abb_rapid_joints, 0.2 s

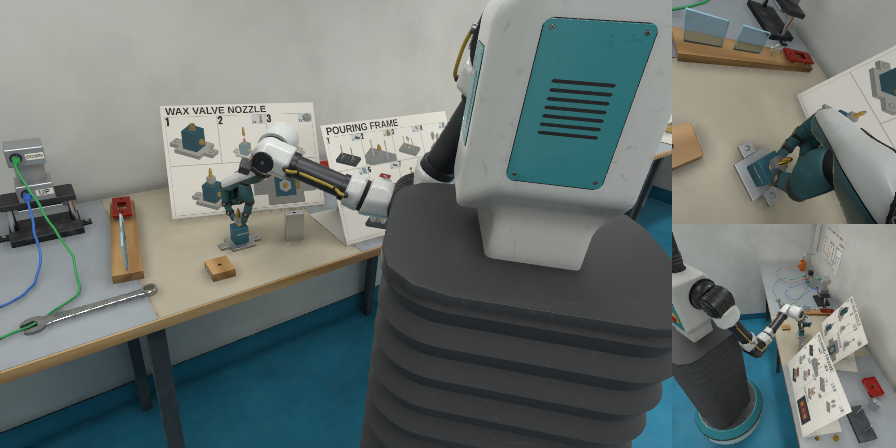R joints 13 11 95 4 -72 13, 517 -317 895, 0 1 -100, 98 -21 -1, 5, tips 14 32 124, 16 61 126, 7 44 64, -10 41 57, -22 41 52. Torso joints 436. Base. Camera 126 549 1382, 16 -87 -47, -98 -20 5
MoveAbsJ [13.5,11.4,94.5,3.9,-71.7,13.3], vmax, fine, tool0;
g_MoveTo 5.4;
Set_thumb [14.4,32.2,124.0];
Set_index [15.9,60.7,125.8];
Set_middle [6.8,44.5,63.6];
Set_ring [-9.9,41.0,57.3];
Set_little [-21.6,41.3,51.7];
Set_torso [435.9];
Set_base [0.0,0.0,0.0];

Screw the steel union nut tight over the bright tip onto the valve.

MoveAbsJ [16.7,2.9,87.9,-21.3,-76.4,40.9], vmax, fine, tool0;
g_MoveTo 0.0;
Set_thumb [16.7,45.8,119.6];
Set_index [18.3,44.3,120.0];
Set_middle [6.7,44.3,63.6];
Set_ring [-10.5,41.5,56.9];
Set_little [-21.2,41.2,51.6];
Set_base [-0.2,-0.1,0.0];
